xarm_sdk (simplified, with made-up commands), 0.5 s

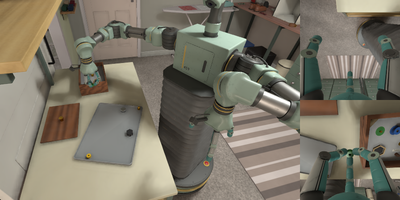R 439 -474 116, 0 0 -100, -87 -48 0, 15, tips 0 -16 146, 14 7 146, -13 7 146. L 363 269 241, 0 0 -100, 0 -100 0, 142, tips 0 82 147, 71 -41 147, -71 -41 147. Base. Camera 802 388 764, -53 -53 -66, -72 69 3
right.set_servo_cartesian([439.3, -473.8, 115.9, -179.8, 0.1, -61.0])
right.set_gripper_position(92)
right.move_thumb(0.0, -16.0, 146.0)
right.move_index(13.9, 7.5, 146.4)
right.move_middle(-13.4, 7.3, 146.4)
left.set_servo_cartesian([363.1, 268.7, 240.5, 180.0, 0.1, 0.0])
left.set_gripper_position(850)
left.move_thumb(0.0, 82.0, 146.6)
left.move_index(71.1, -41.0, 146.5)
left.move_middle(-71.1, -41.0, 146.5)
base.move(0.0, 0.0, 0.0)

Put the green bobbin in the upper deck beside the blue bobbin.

right.set_servo_cartesian([433.9, -574.5, 104.3, -179.9, -0.2, -47.9])
right.set_gripper_position(2)
right.move_thumb(0.0, -9.4, 142.9)
right.move_index(3.9, 2.6, 141.3)
right.move_middle(-4.0, 1.6, 141.4)
left.set_servo_cartesian([363.2, 268.5, 240.6, 180.0, 0.1, 0.0])
base.move(-0.1, -0.1, 0.0)
